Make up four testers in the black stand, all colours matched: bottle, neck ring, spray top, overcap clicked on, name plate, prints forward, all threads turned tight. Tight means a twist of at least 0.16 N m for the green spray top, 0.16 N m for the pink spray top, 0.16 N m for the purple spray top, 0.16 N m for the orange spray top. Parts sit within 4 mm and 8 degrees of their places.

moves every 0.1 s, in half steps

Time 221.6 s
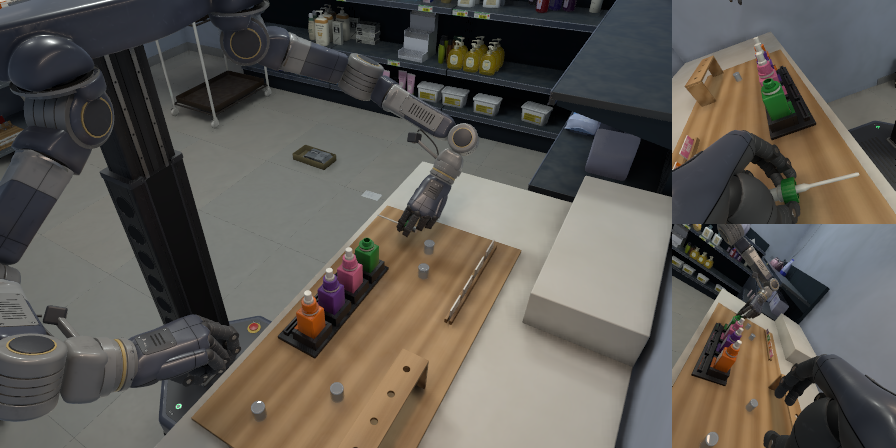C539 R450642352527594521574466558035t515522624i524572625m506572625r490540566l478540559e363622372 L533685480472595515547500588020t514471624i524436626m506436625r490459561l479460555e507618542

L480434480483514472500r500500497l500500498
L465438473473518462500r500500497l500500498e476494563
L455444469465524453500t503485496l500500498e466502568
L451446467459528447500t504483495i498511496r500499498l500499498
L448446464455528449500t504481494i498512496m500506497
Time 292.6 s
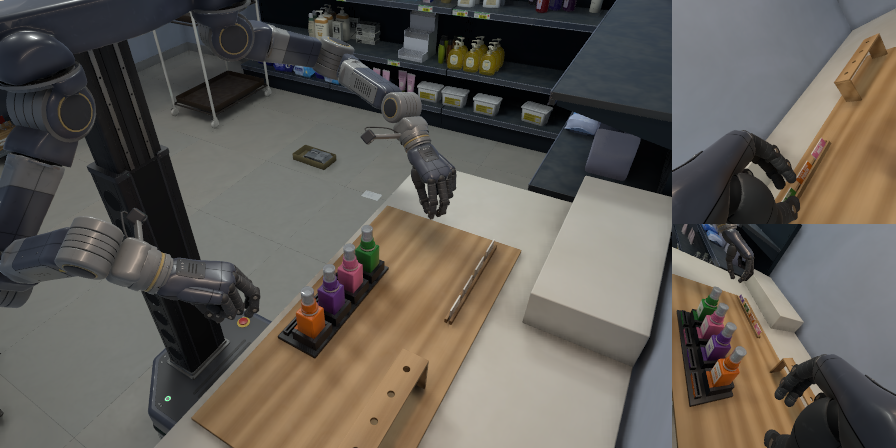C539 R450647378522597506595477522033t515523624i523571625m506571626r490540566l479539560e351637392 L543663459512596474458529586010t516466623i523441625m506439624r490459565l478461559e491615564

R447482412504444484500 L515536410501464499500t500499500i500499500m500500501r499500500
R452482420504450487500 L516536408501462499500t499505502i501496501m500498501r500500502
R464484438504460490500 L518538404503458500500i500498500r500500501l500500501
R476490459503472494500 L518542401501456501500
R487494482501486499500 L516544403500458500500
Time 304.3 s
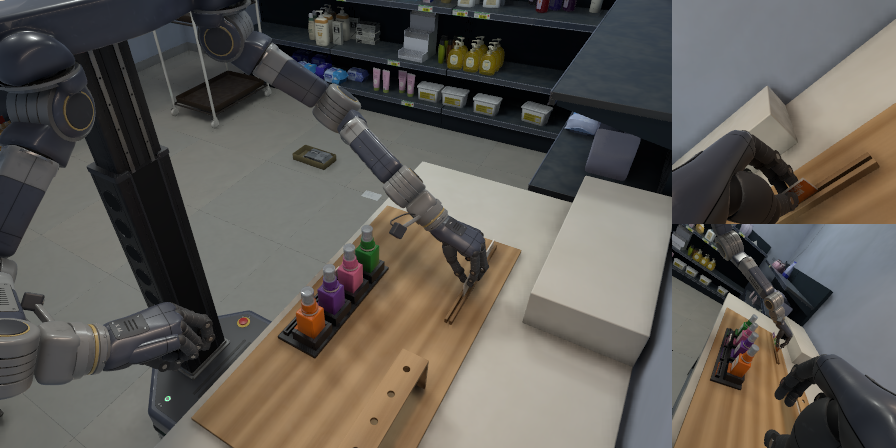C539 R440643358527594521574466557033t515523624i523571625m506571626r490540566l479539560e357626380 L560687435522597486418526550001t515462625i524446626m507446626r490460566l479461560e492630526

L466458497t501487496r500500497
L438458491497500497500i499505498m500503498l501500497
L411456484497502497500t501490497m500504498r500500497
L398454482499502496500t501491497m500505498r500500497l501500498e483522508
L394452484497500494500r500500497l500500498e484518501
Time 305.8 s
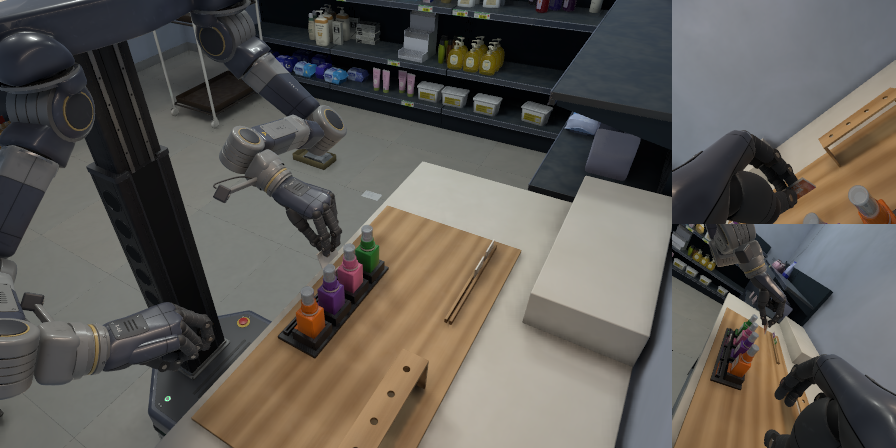C539 R440643358527594521574466557033t515523624i523571625m506571626r490540566l479539560e357626380 L485648419533591477423540550000t515459625i523446625m506445625r490459557l478459552e483637509

L418488488499500496500
L432510491499500496500
L449536494
L463558497499502499500e479516498
L479580498e484520515
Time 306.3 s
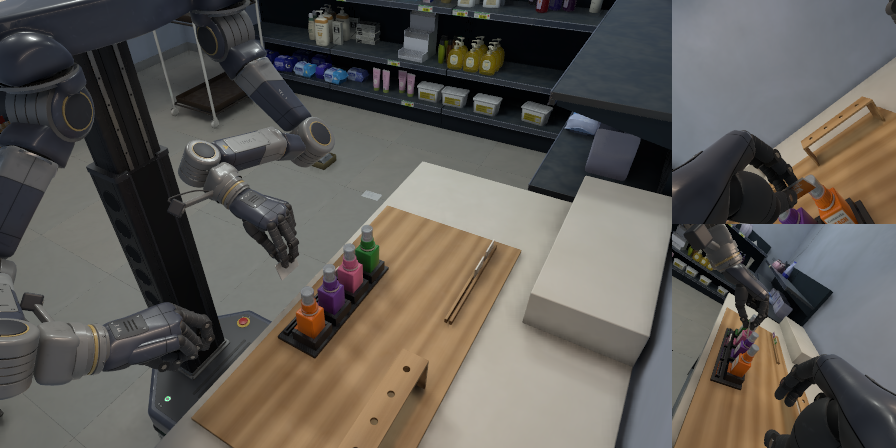C539 R440643358527594521574466557033t515523624i523571625m506571626r490540566l479539560e357626380 L468653415536590476425544549000t515459625i523446625m506445625r490458556l478458551e476639501

L490596501e481524527
L497604503e480526528
L499602504e481522524
L500582503e486516514
L500556503e490508507
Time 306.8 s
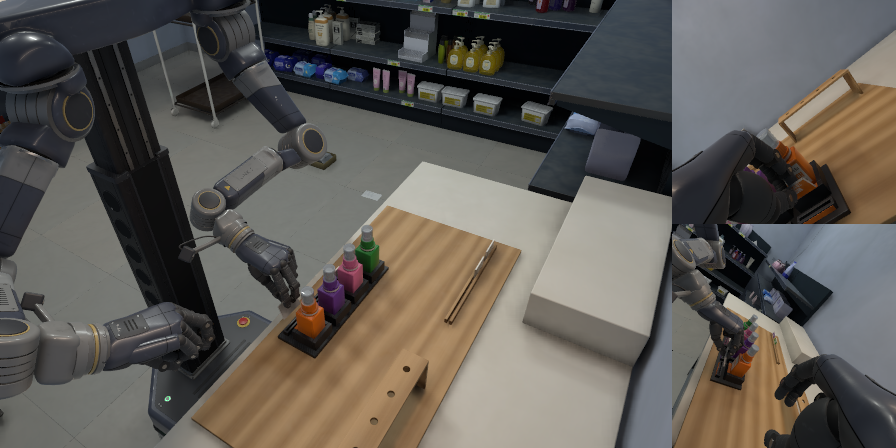C539 R440643358527594521574466557033t515523624i523571625m506571626r490540566l479539560e357626380 L467680415536590476425544549000t515459625i523446625m506445625r490458556l478458551e471646507

L500528503
hold
hold
hold
L497504503499500499500
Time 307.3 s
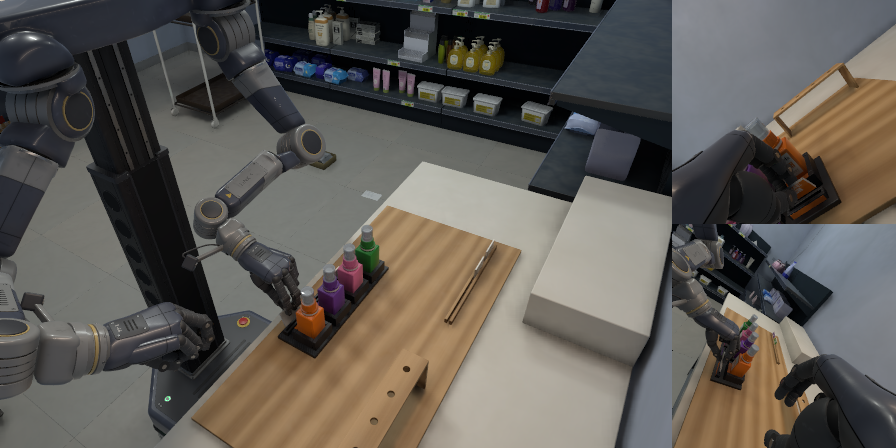C539 R440643358527594521574466557033t515523624i523571625m506571626r490540566l479539560e357626380 L467684415536590475425544549000t515459625i523446625m506445625r490458556l478458551e471646507

L497510503
L500510503500500497500
L503506503
L499506504r500499500
L494506506
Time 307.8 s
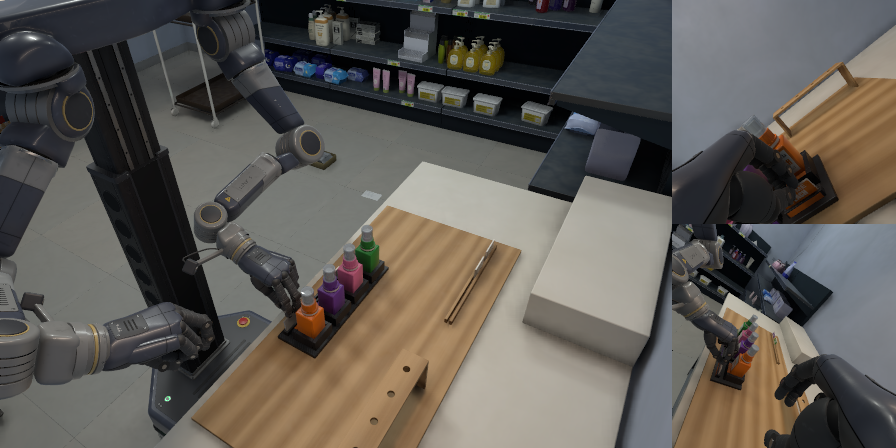C539 R440643358527594521574466557033t515523624i523571625m506571626r490540566l479539560e357626380 L467685415538589475426546549000t515456623i523447625m506446625r490458556l478458551e470646507

L494508506
L499508504
L500508503t501499499i500501500m500502499r500501502l500501501
L504508501t500506500i500496500m500498499r500501504l501502505
L504508501t500511501i500493501m500495500r500502508
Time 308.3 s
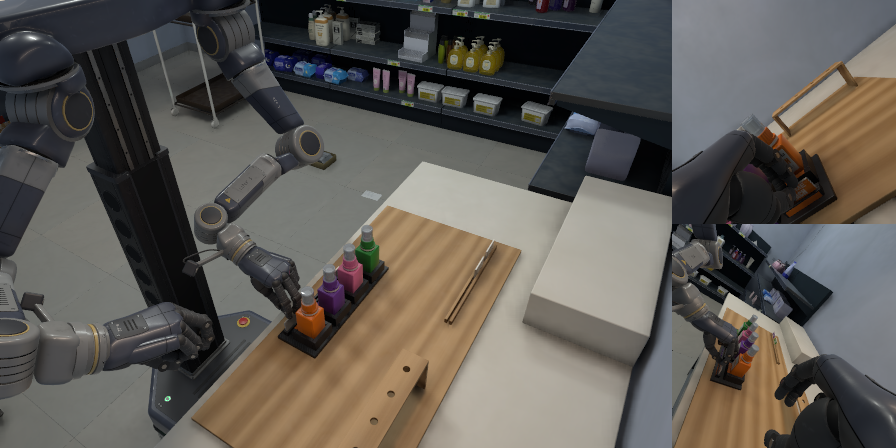C539 R440643358527594521574466557033t515523624i523571625m506571626r490540566l479539560e357626380 L467686415538589475426546549000t515458623i523445625m507443625r490458559l479459554e470646507

L506508500497500500500l500501504
L506506500497498497500i500495501m500497501r500501505
L506506500497498497500i501496500l500500502
L504504499499500499500m500498501r500500502
Ll500500502
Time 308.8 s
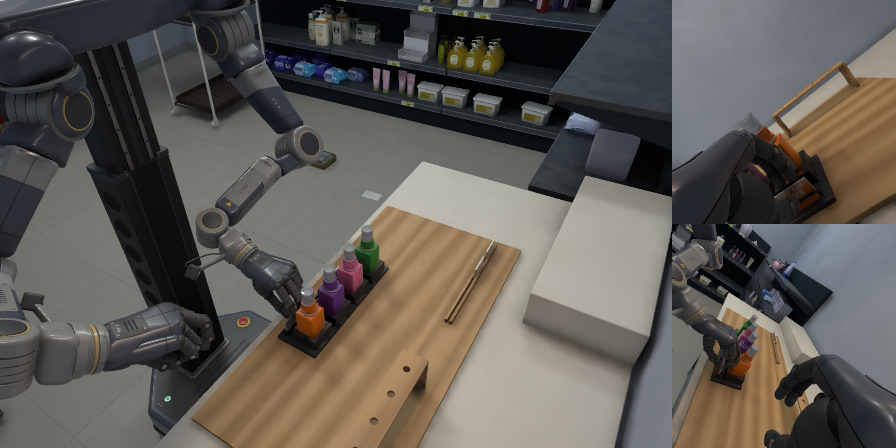C539 R440643358527594521574466557033t515523624i523571625m506571626r490540566l479539560e357626380 L468688414540588474426548548013t515466624i524438625m507439626r490460566l478460558e469647507

Li500501500
Lm500501500
Li500502500l501501501
hold
hold
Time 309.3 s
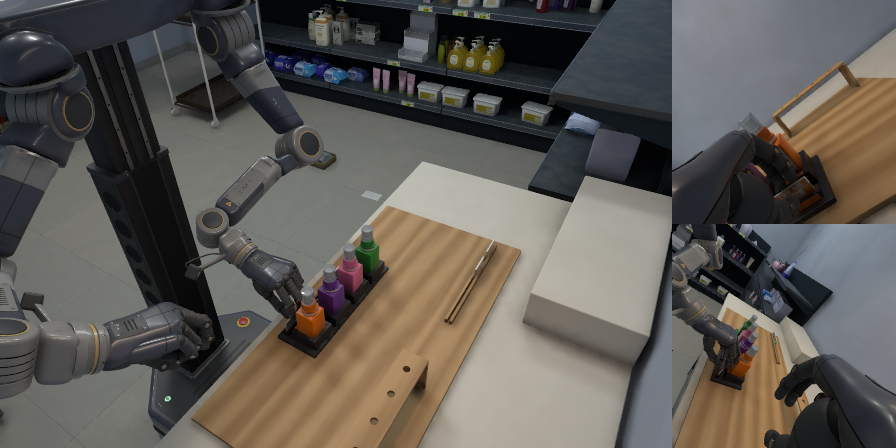C539 R440643358527594521574466557033t515523624i523571625m506571626r490540566l479539560e357626380 L468687414540588474426548548011t515466624i524440625m507440626r490460566l479461559e469647507

hold
L499484504
L497468506
L493452507501500501500
L489436511504500504500t500502500i500498500m500498500e513490490
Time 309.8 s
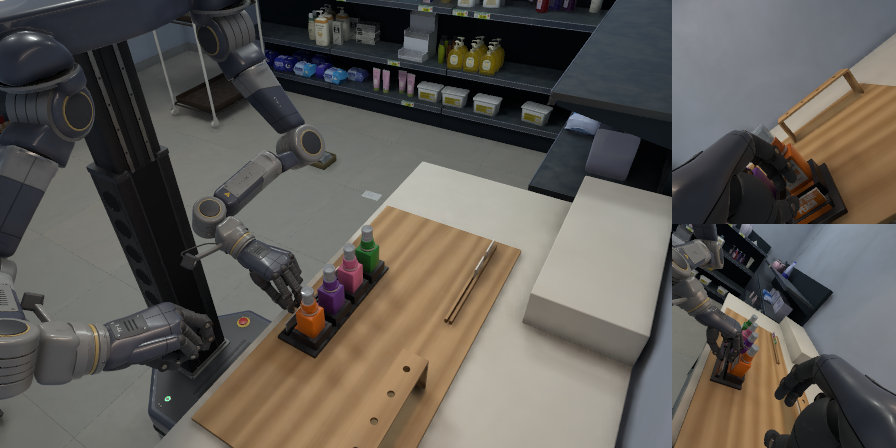C539 R440643358527594521574466557033t515523624i523571625m506571626r490540566l479539560e357626380 L467679415539588474426547548011t515466624i524440625m507440626r490460566l479461559e470646507

L490410510e519482482
L496392507501500501500t500502500e520478475
L506400506e519476476
L518418507e520478486
L539442514501498501500e525484506
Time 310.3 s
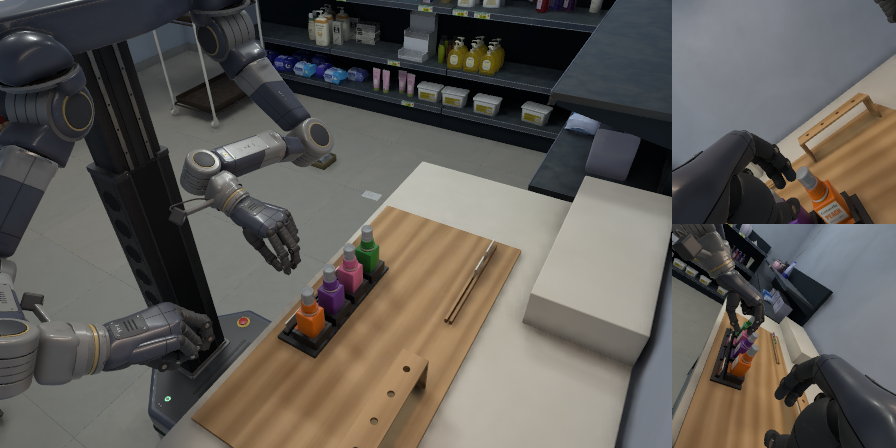C539 R440643358527594521574466557033t515523624i523571625m506571626r490540566l479539560e357626380 L469655416537589476425545549016t515469624i524438625m507438626r490460566l479461559e476641503

L561464522501498504500e529490530
L586486527501500504500e531496557
L604504535503500506500e529500575
L610518538503498506500e523500578
L610524535504498504500e518498575
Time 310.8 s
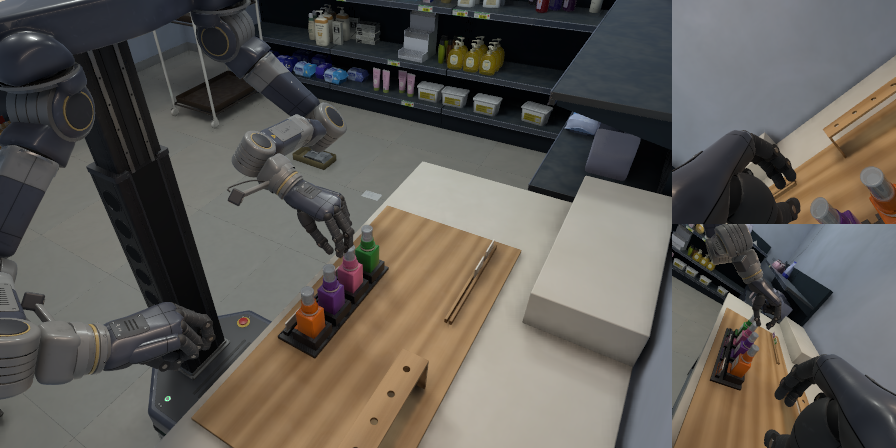C539 R440643358527594521574466557033t515523624i523571625m506571626r490540566l479539560e357626380 L495655425533592479422539549016t515469624i524438625m507438626r490460566l479461559e483640519

L610526535504498504500e514494568
L610526535501498504500e512492561
L611526536501498504500e514488554
L610524538504498504500e515484544
L610524538504498504500e515480535
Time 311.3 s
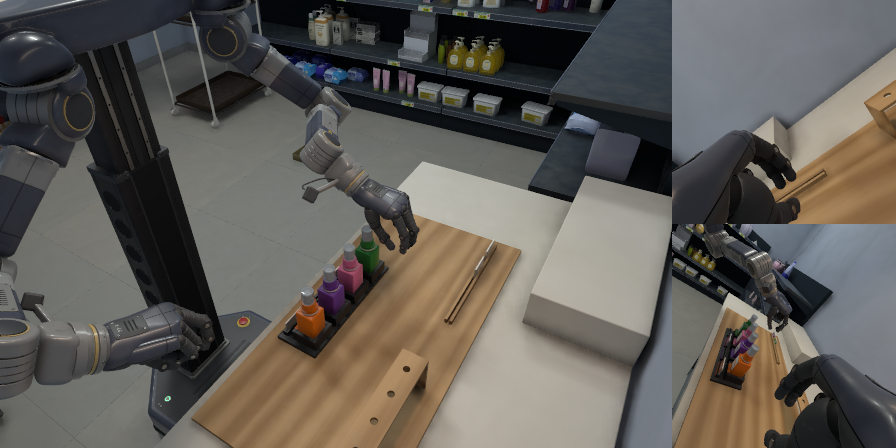C539 R440643358527594521574466557033t515523624i523571625m506571626r490540566l479539560e357626380 L525662435529594483420534549016t515469624i524438625m507438626r490460566l479461559e487637535

L611526536503500506500e517476528
L610526535503500506500e520474520
L610524535501498504500e523472511
L610524535501498504500e525468503
L607526535503498506500e525466495
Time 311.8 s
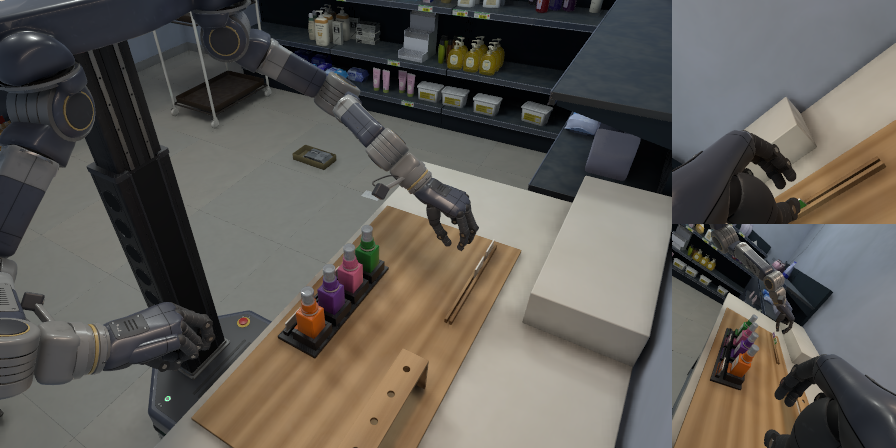C539 R440643358527594521574466557033t515523624i523571625m506571626r490540566l479539560e357626380 L556670445524596485418528549016t515469624i524438625m507438626r490460566l479461559e492629540

L595534530e521474485
L575542525501498501500e516482479
L539548514
L510546504
L494530500
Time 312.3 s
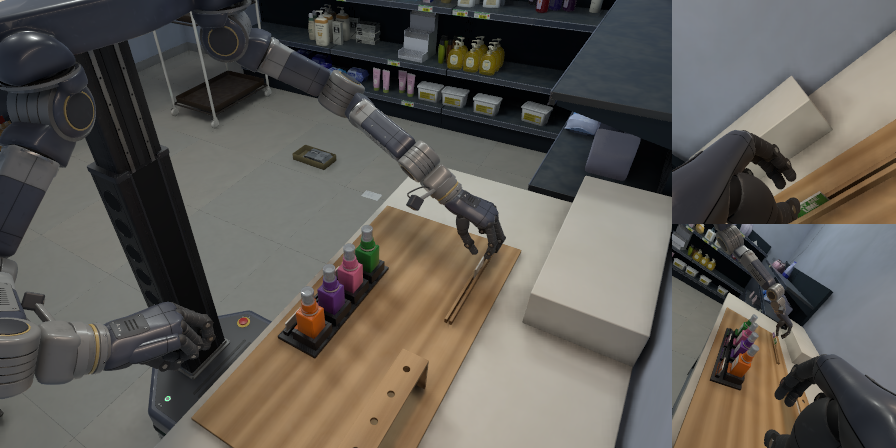C539 R440643358527594521574466557033t515523624i523571625m506571626r490540566l479539560e357626380 L570681450522597487417526549016t515469624i524438625m507438626r490460566l479461559e495626536

hold
hold
L499500501
L499504501
L501516501500504500500
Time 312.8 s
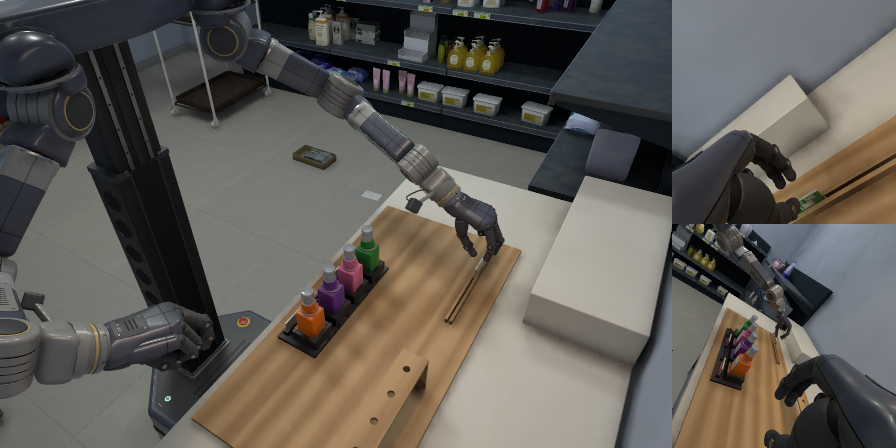C539 R440643358527594521574466557033t515523624i523571625m506571626r490540566l479539560e357626380 L569683450522597487417526549016t515469624i524438625m507438626r490460566l479461559e494627536

L501530501500506500500
L499534501
L497532500t500496500i500504500m500505500
L499518501500500500500t500495500i500505500m500506500
Lt500495500i499505500m500506500
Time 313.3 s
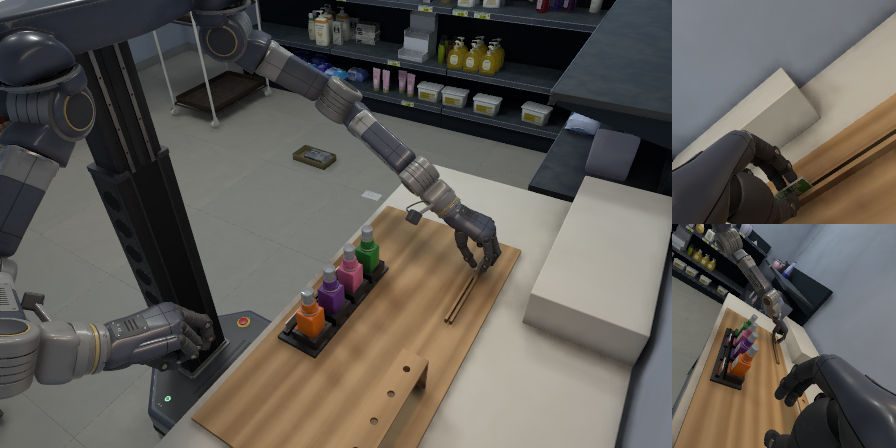C539 R440643358527594521574466557033t515523624i523571625m506571626r490540566l479539560e357626380 L569691449522597487418526551008t515465624i524441625m507442626r490460566l479461559e493629533

Lt500496500i499506500m500506500
Lt500496500i500505500m500506500
Lt500496500i500506500
Lt500499500i500501500m500502499
Lt501495498i499502499m499503498r500500499l500500499
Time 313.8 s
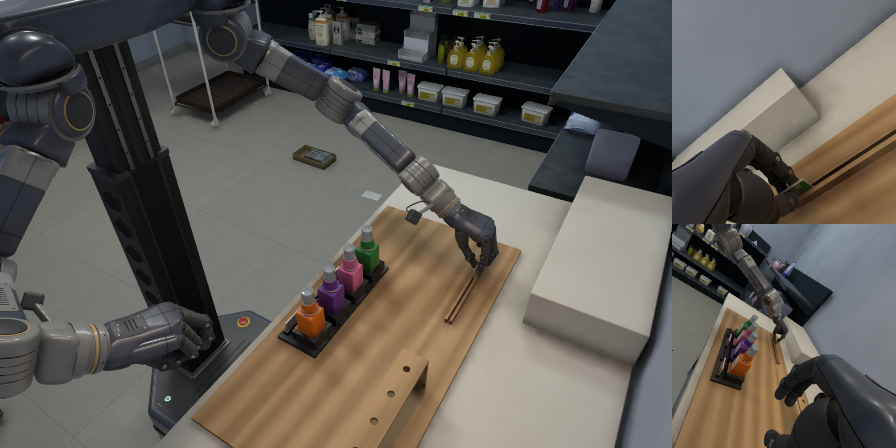C539 R440643358527594521574466557033t515523624i523571625m506571626r490540566l479539560e357626380 L569690449522597487418526551001t515463625i524447626m507447626r490460566l479461559e493629533

L499496501t501491497i499503498m499505497r500500497l500500497
L499476501l501500497
L497456503t501491497i499504498m500506497r500500497
L482450507499500499500i499504499r500500497l501499498e504490524
L462452510l500500498e496500535
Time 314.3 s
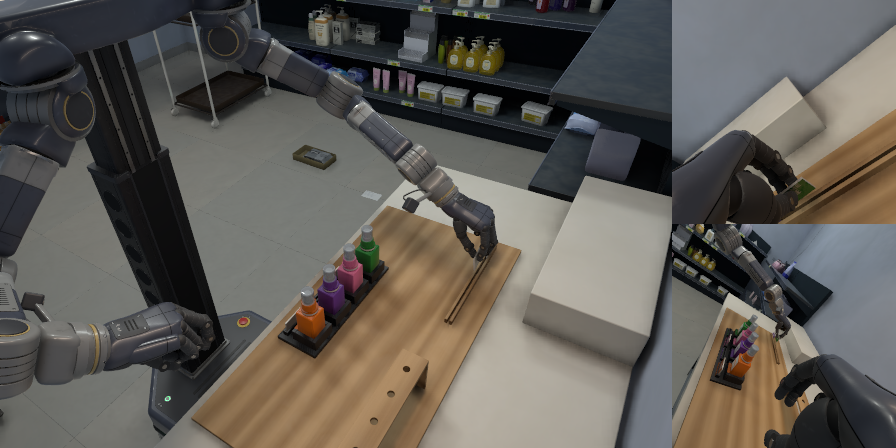C539 R440643358527594521574466557033t515523624i523571625m506571626r490540566l479539560e357626380 L567682450523596486418527551000t515461624i523447625m507448625r490460562l479460556e494628537

L433450512497500497500m499505498r500500497l500500498e480518545
L408446515497502494500r500500497l500500498e466530551
L397442518496502493500e459532549
L394440518496500496500t500491497r500499497l500499498e459530541
L394440518496502496500e460526534
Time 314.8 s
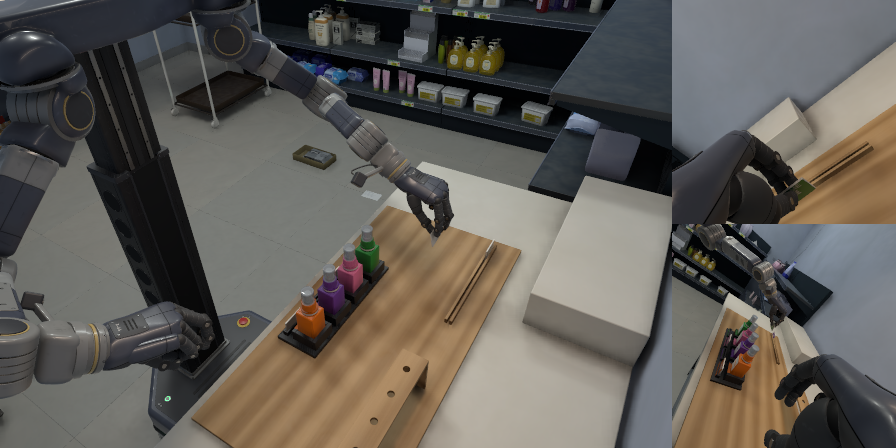C539 R440643358527594521574466557033t515523624i523571625m506571626r490540566l479539560e357626380 L544667453527595483420532550000t515461624i523447626m506448626r491460559l479460553e484635550

L394442518497502494500e462524527
L394442518497502494500r499499499l500499499e466522520
L394442518497502494500e470520513
L397444518497500494500e473518504
L401452516496500496500r500499499e476518498
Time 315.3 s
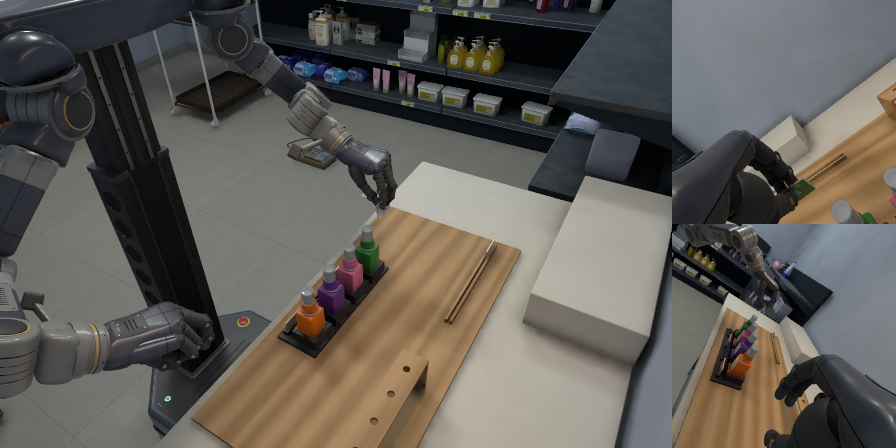C539 R440643358527594521574466557033t515523624i523571625m506571626r490540566l479539560e357626380 L513649457534592478423540550000t515461624i523447626m506448626r490458557l478459551e473641555

L411472515497502497500
L425496515499502496500
L443524511
L458550508e481498524
L475578505500500500500e490488532
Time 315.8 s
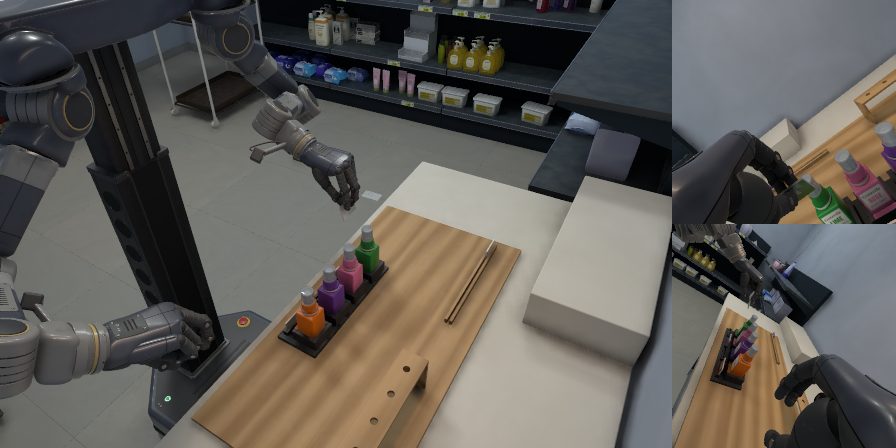C539 R440643358527594521574466557033t515523624i523571625m506571626r490540566l479539560e357626380 L497655459536590476425543550000t515461624i523447626m506448626r490458556l478459551e466644558

L487598504e493488532
L494610503
L497608503
L499586504
L497560503
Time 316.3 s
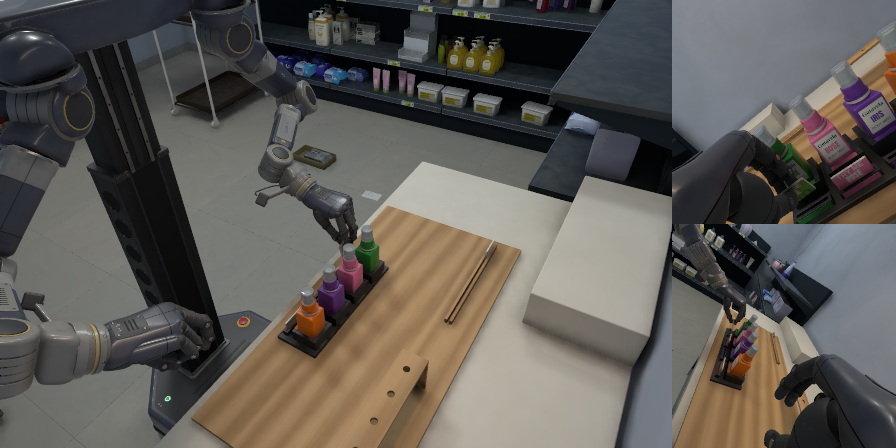C539 R440643358527594521574466557033t515523624i523571625m506571626r490540566l479539560e357626380 L496680459536590476425543549000t515461624i523447626m506448626r490458556l478459551e464643563

L497530503
L500508503
hold
hold
L499506501497504491500
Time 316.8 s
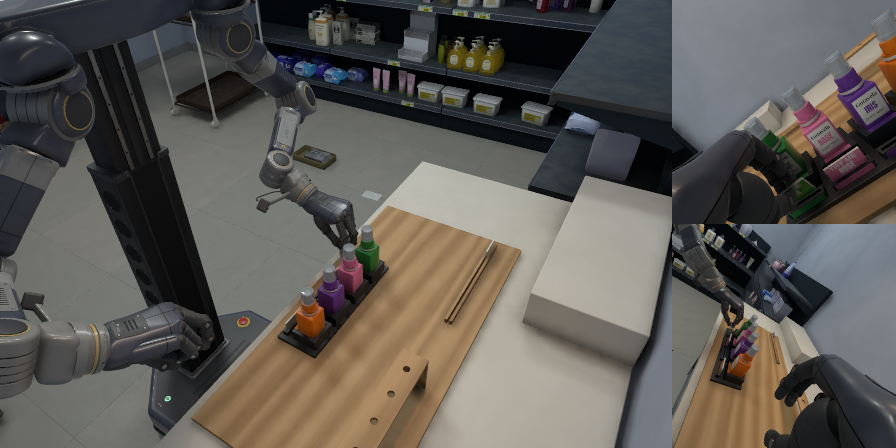C539 R440643358527594521574466557033t515523624i523571625m506571626r490540566l479539560e357626380 L496684459537590476425544550000t515461624i523447626m506448626r490458556l478459551e464643563

L500512500496508484500
L500510500
L500506500
L497504503
L494504506
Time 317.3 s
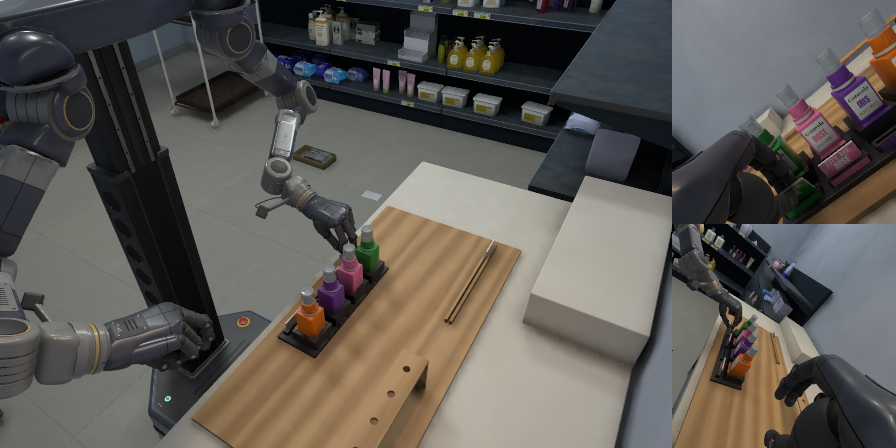C539 R440643358527594521574466557033t515523624i523571625m506571626r490540566l479539560e357626380 L496686458541587474429549551000t515461624i523447626m506448626r490458556l478459551e464643564

hold
L500502503t500493498i500503499m500503499
L504502499499498504500t500498500i500501500m500501500
L506502497499496507500t500501500i500499500m500499500
L507502499497496503500t500502500i500498500m500498500
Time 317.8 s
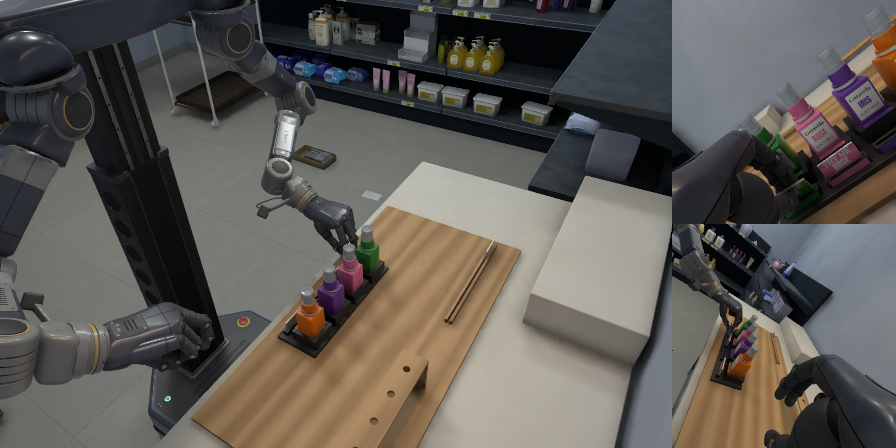C539 R440643358527594521574466557033t515523624i523571625m506571626r490540566l479539560e357626380 L496687458539588474427547550001t515463625i524446626m506447626r490458556l478459551e464643563

L507504499t500503500i500496500m500497500
L506502500499498499500t500504500i500495500m500496500
Lt500504500i500494500m500494500r500500503l500500503
Lt500501500i500496500r500501504l500501503
Lr500502507l501502506
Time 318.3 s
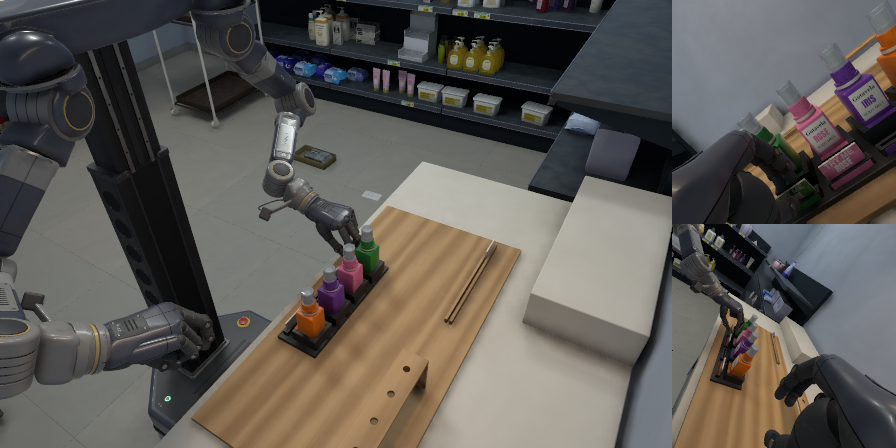C539 R440643358527594521574466557033t515523624i523571625m506571626r490540566l479539560e357626380 L497687458540588473427548548012t515467625i524440626m506441626r490458559l478459553e463644563

hold
Lr500501505l500500503
Lr500500502l500500502
L499500501m500500499r500500502
hold
Ll500500501
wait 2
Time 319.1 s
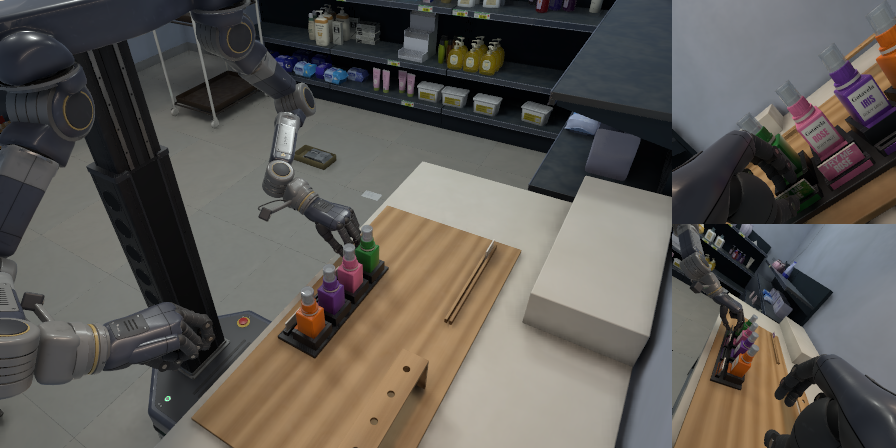C539 R440643358527594521574466557033t515523624i523571625m506571626r490540566l479539560e357626380 L497687457540588473427548548011t515466625i524439626m506440625r490460566l479461559e463644563

L497486503
L496470504
L491454508501500501500
L489440511503500506500t500502500i500498500m500498500
L491420508
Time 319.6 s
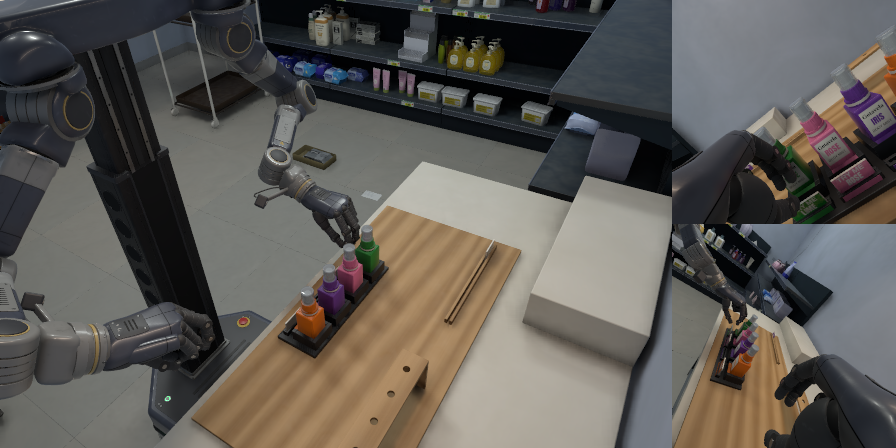C539 R440643358527594521574466557033t515523624i523571625m506571626r490540566l479539560e357626380 L495678459538589474426546549012t515467625i524439626m506439625r490460566l478461559e464642564

L499408504501500501500t500502500
L518420504501500501500
L542444503503500503500e504502493
L574468503503500503500e514496494
L600486505503500506500e534482497
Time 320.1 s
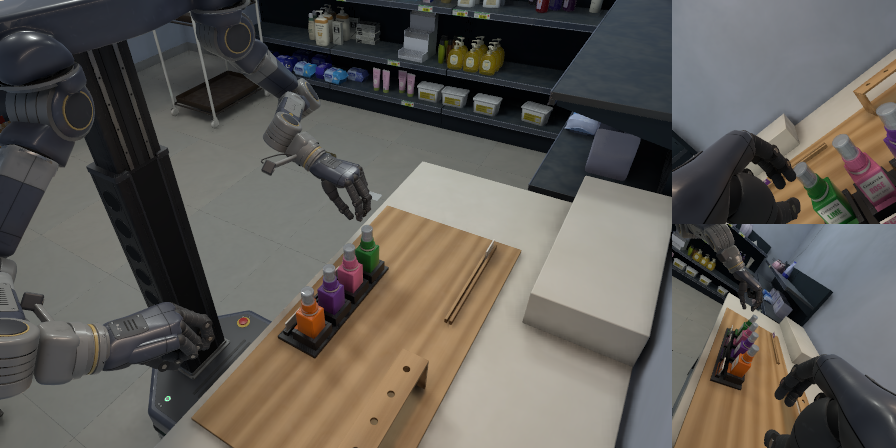C539 R440643358527594521574466557033t515523624i523571625m506571626r490540566l479539560e357626380 L504660459536590476425543550016t515468625i524437626m506438625r490460566l478461559e467642563

Re496494499 L615498505503498506500e548468498
L619506507503498506500
L619510507504500507500
L617512505503500506500
L616512506504498504500e558450485
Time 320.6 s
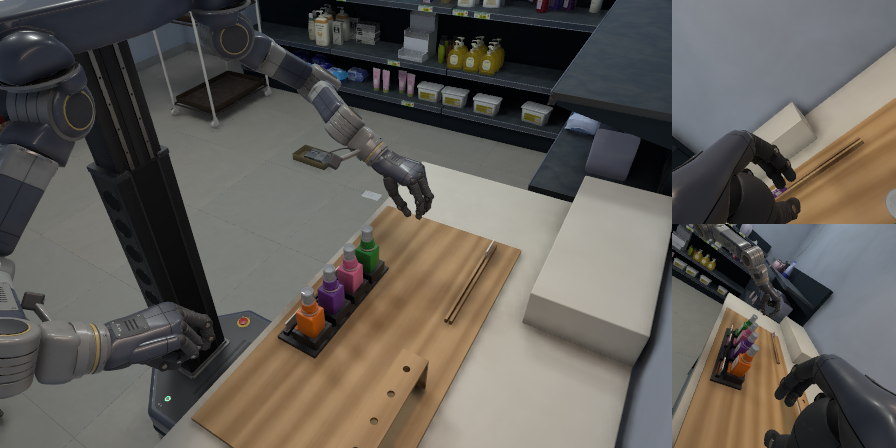C539 R440643358527594521574466557033t515523624i523571625m506571626r490540566l479539560e356625380 L536662461529593480422536551016t515468625i524437626m506438625r490460566l478461559e481631562

L616512506504498504500e558444479
L616512506503500506500e554444472
L616514506504500507500e551444464
L614520508506498506500e548450452
L607530506504498504500e541456445
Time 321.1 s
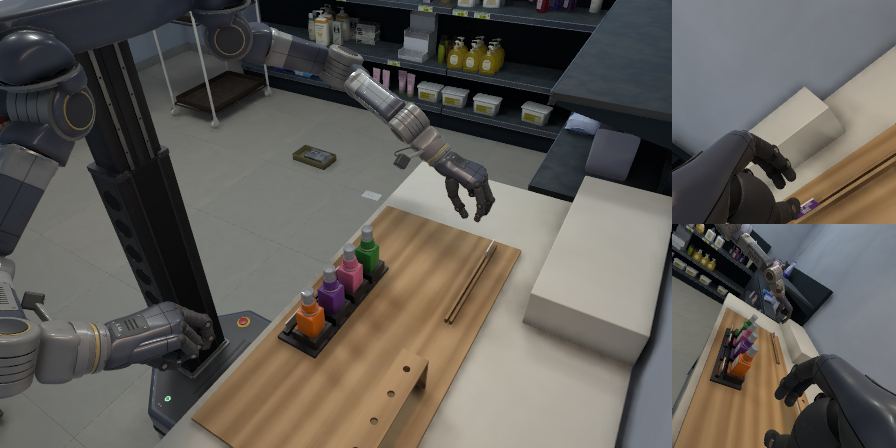C539 R440643358527594521574466557033t515523624i523571625m506571626r490540566l479539560e356625380 L565665462523596484420528552016t515468625i524437626m506438625r490460566l478461559e496616553

L573550506e523482452
L538564507
L513564507
L501550507
L499528504
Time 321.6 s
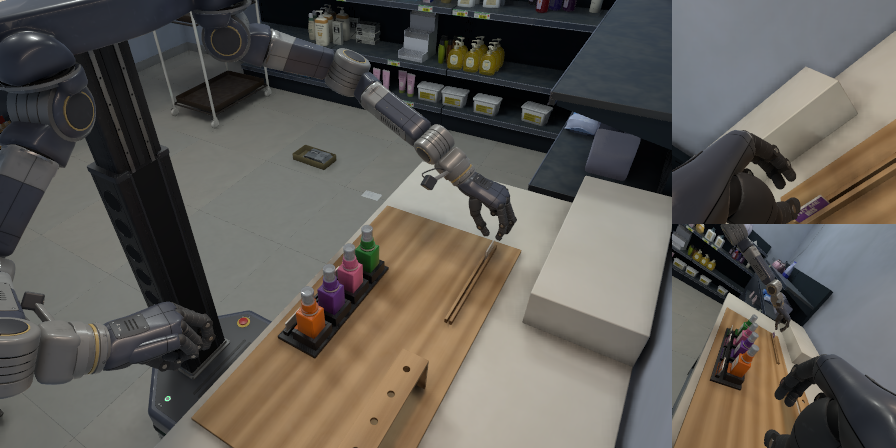C539 R440643358527594521574466557033t515523624i523571625m506571626r490540566l479539560e356625380 L579681463522596485419526552016t515468625i524437626m506438625r490460566l478461559e499617544

hold
L499500501
hold
L497502503
L497516503501500501500
L497530503
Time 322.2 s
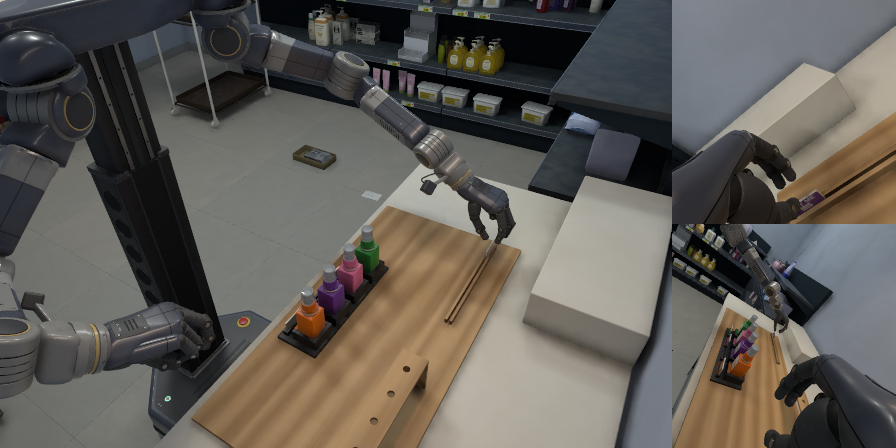C539 R440643358527594521574466557033t515523624i523571625m506571626r490540566l479539560e356625380 L579684464522597486419526552016t515468625i524437626m506438625r490460566l478461559e498618543

L497534503
L499530504t500495500i500505500m500504500
L499518501t500494500i500506500m500505500
Lt500494500i500507500m500505500
Lt500494499i500507499m500505500
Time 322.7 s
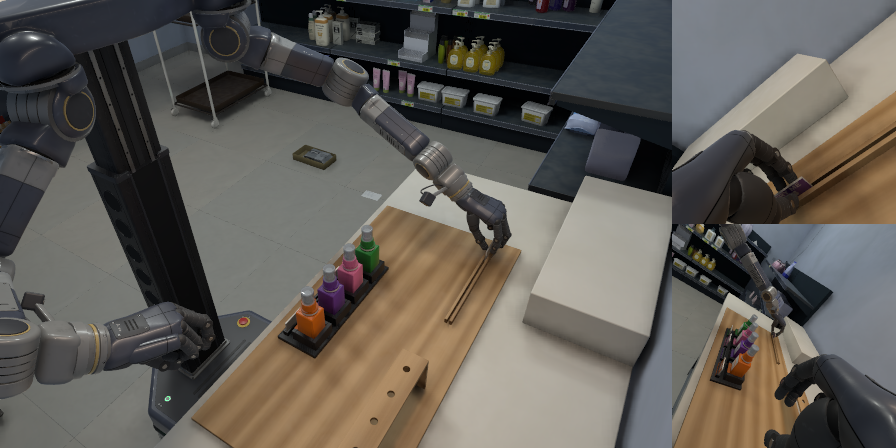C539 R440643358527594521574466557033t515523624i523571625m506571626r490540566l479539560e356625380 L578690464521597486419526553007t515464625i524442626m506442625r490460566l478461559e498621541

Lt500495499i500507499m500505500
Lt500495500m500505500
Lt500498499i499501499m500500499
L497498503t501494498i498503499m500501499r500500499l500500499
L497494503t501490496i498504498m499503498r500500497l501500497
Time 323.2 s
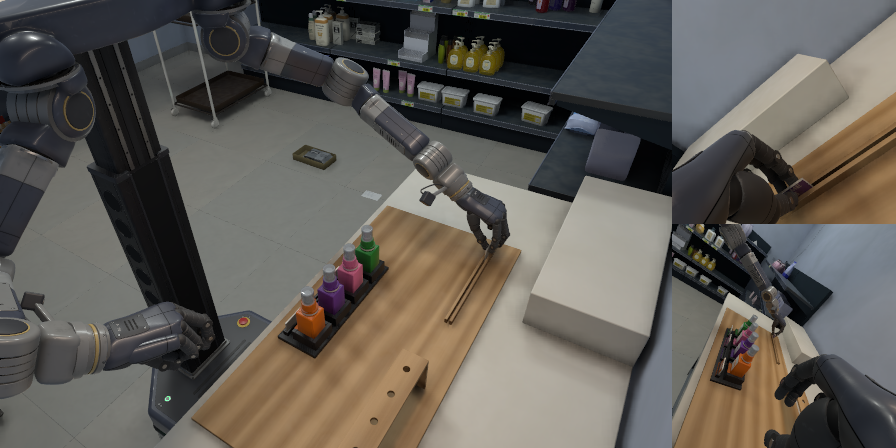C539 R440643358527594521574466557033t515523624i523571625m506571626r490540566l479539560e356625380 L578690464522597486419526552001t515462625i524446626m507446625r490460566l478461559e498621541

L499476501t501491497
L494458500i499506498r500500497e507482513
L477454497r500500497l500500498e501488521
L456458490499500499500m500504498l500500498e490506527
L427460480497500497500i499505498r500500497l500500498e479526530
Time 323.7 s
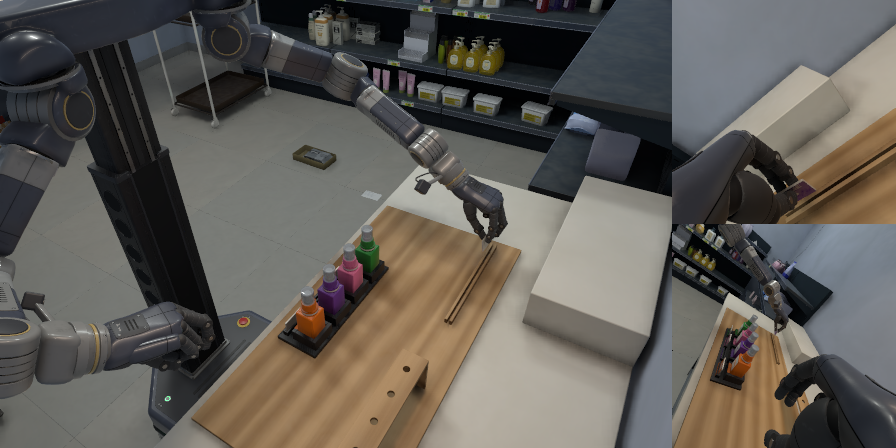C539 R440643358527594521574466557033t515523624i523571625m506571626r490540566l479539560e356625380 L574681462522596486419526552000t515460624i524447626m506446625r490460561l479460555e497620546

L403458472497500497500r500500497l501499498e470538529
L391454470497500494500e467540521
L389452467497500494500r500499498l500499498e470536510
L389454467496500496500e475532500
L390456468497500497500e480528491
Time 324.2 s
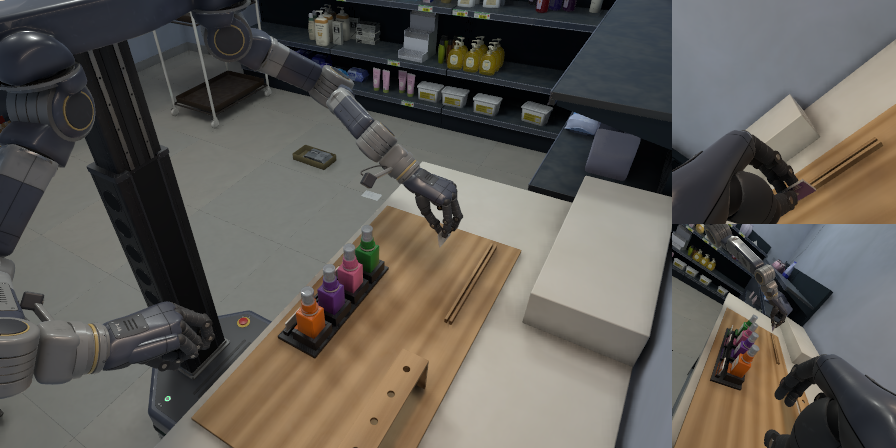C539 R440643358527594521574466557033t515523624i523571625m506571626r490540566l479539560e356625380 L546668453527595482420532551000t515461624i524447625m506446625r490459558l479459552e488630552

L389456467497500497500r499499499l500499499e485526482
L386458467499502496500e490524473
L386458467499502496500e493520465
L387456468497500497500r500499499l500500499e498518452
L387456468497500497500e500514441
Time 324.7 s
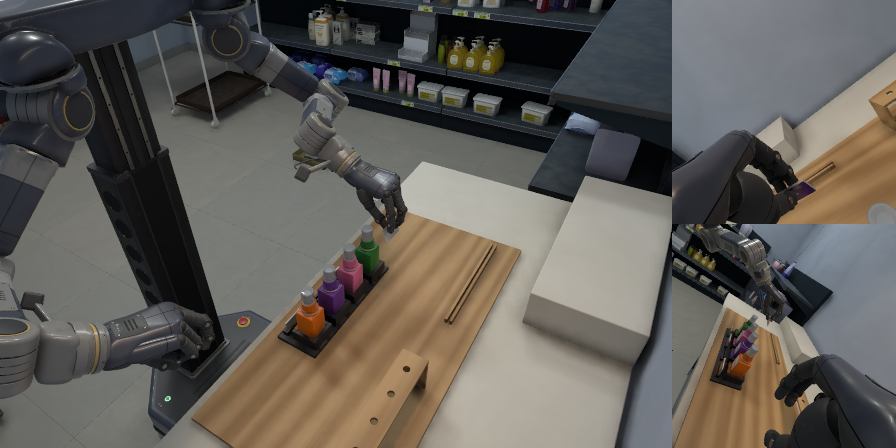C539 R440643358527594521574466557033t515523624i523571625m506571626r490540566l479539560e356625380 L516655443531593480422537550000t515461624i524447625m506446625r490458557l478458551e485636544

L389458467499502496500e503512429
L389460467499502496500e501508418
L391464470499500496500e498506412
L404480474497500497500e491504422
L420502478497500497500e485508439
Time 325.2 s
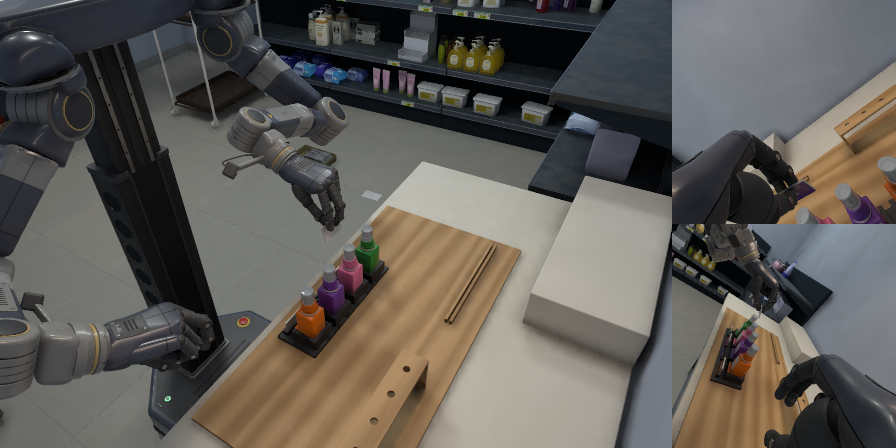C539 R440643358527594521574466557033t515523624i523571625m506571626r490540566l479539560e356625380 L487646433535591477424542549000t515461624i524447625m506446625r490458556l478458551e484639523

L439528484497500497500e479514464
L455554488e477518489
L472580494e479522513
L486598500500502500500e479522527
L494608503e481520532
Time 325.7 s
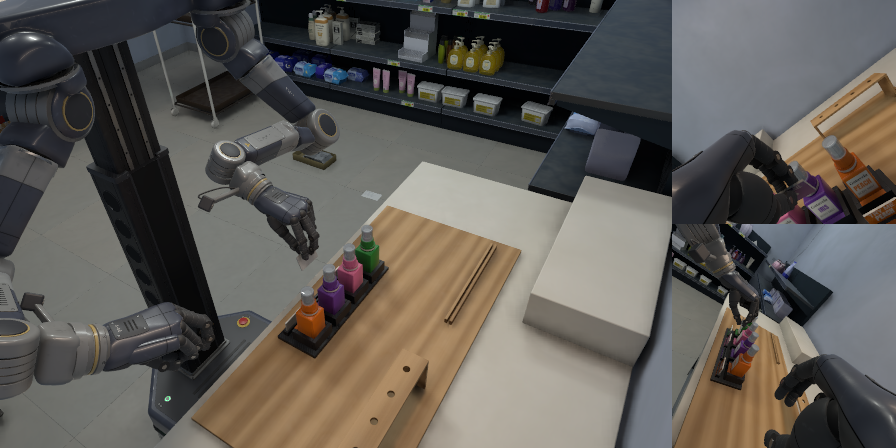C539 R440643358527594521574466557033t515523624i523571625m506571626r490540566l479539560e356625380 L476663430536590476424543549000t515461624i524447625m506446625r490458556l478458551e478644521

L497610503e483514525
L500590503e487510515
L500560503e490506507
L500530503
hold
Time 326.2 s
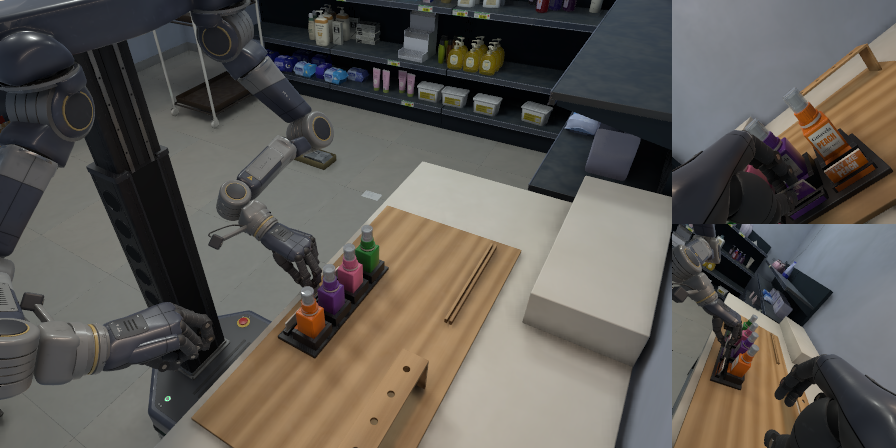C539 R440643358527594521574466557033t515523624i523571625m506571626r490540566l479539560e356625380 L476684429536590476424543549000t515461624i524447625m506446625r490458556l478458551e475646525

hold
hold
hold
hold
L499504501500494503500
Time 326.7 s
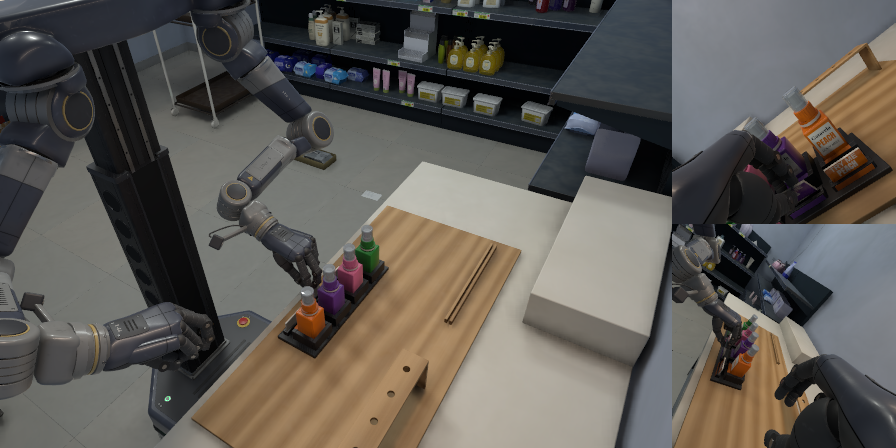C539 R440643358527594521574466557033t515523624i523571625m506571626r490540566l479539560e356625380 L476684430536590476424543549000t515460624i524447625m506446625r490458556l478458551e475646525

L500508500499488507500
L503510500
L503506500499496501500
L499504504
L494502506
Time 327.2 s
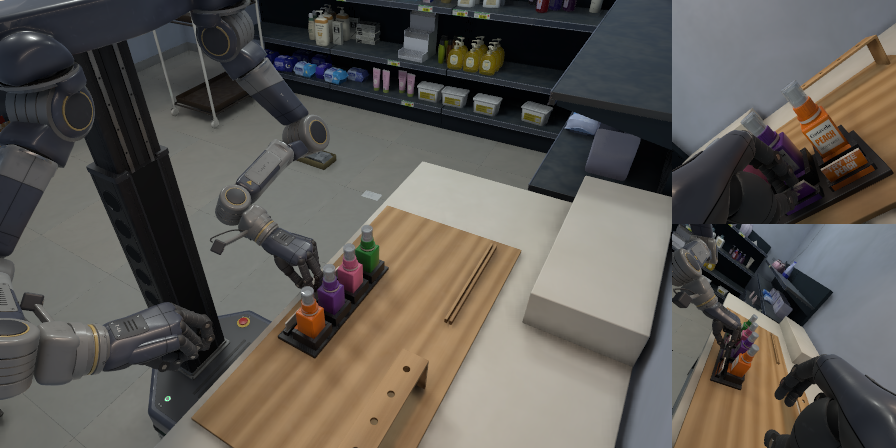C539 R440643358527594521574466557033t515523624i523571625m506571626r490540566l479539560e356625380 L476686429534591478420541544000t515460624i524447625m506446625r490458556l478458551e472648524

L497502506
L500502503t500493498i499503499m500503499r500499500
L503504500500506494500t500498500i500501500m500501500
L506504500499510490500t500501500i500499500m500499500r500501500
L507504501497508489500t500502500i500498500m500498500r500501500
